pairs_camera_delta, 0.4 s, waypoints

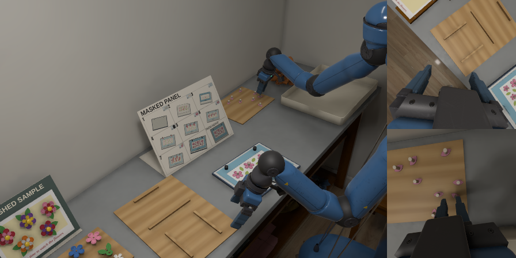R 359 -207 2052, -16 70 69, 60 -48 64, 22. L 133 260 1209, -38 73 57, 8 -59 80, 94. Base. Camera 1107, -4 -81 -59

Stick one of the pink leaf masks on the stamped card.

R: position x=+1 y=-7 z=+11 rotation rx=+0.4 ry=+0.0 rz=+0.1 | L: position x=+0 y=+0 z=+0 | base forward=+0 left=+0 turn_left=+0.0
